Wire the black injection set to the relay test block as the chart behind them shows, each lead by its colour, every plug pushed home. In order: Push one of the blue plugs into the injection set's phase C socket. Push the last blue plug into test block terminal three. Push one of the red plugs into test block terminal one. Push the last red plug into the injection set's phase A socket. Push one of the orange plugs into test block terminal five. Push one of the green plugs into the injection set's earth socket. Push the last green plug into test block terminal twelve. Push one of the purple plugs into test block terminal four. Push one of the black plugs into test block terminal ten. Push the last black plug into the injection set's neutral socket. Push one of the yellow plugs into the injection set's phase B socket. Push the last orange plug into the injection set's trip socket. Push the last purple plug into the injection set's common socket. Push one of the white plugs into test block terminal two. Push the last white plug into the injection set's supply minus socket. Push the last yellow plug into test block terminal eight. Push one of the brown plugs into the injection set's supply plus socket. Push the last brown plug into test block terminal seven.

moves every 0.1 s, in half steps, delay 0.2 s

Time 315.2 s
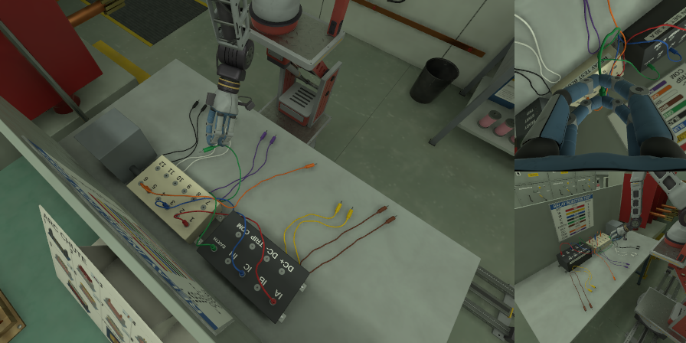C563 R468662360474573437541449424000t518494648i518504644m482507643r482498643e482521392

R467498503480530485500
R467496503478530485500
R469498504478528483500
R469498504478528483500
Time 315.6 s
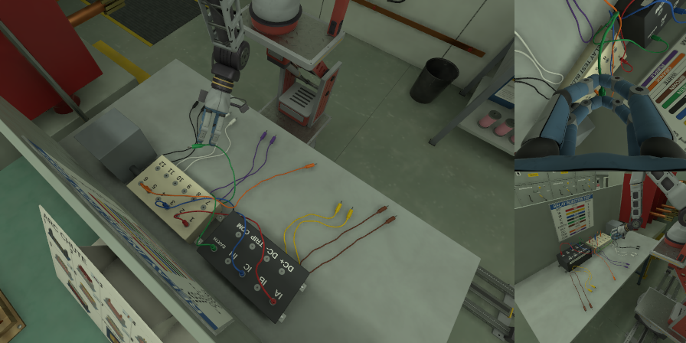C563 R461661361468567433518435426000t518494648i518504644m482507643r482498643e477524392

R469498502478528483500
R471498502476526482500
R469500502476526484500
R471500502476526484500
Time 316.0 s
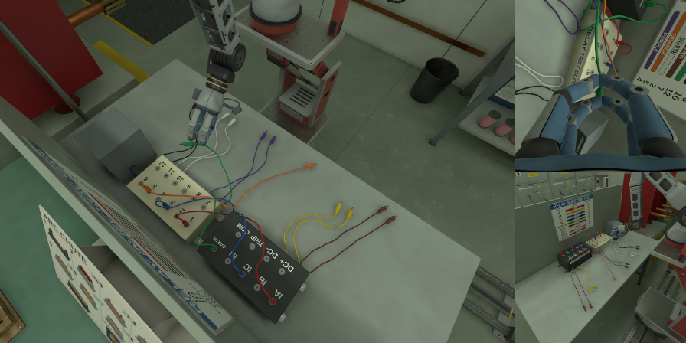C563 R453660361462560430492422438000t518494648i518504644m482507643r482498643e470529392

R472500500474524482500
R472500500474524482500
R472500500474524482500
R472500500474522482500
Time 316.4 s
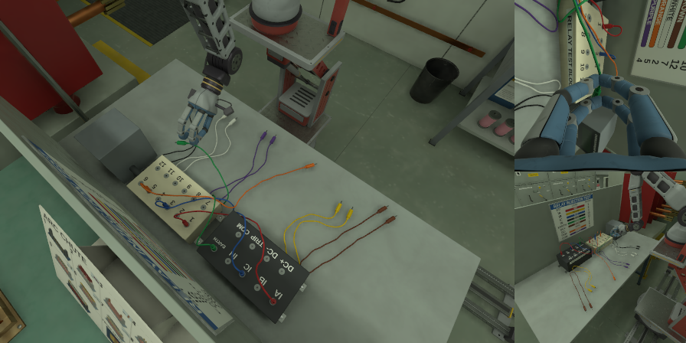C563 R447660361456553427472415456000t518494648i518504644m482507643r482498643e465534391

R470500500472522482500
R472502498472520482500
R474502498470520482500
R476504498472518482500
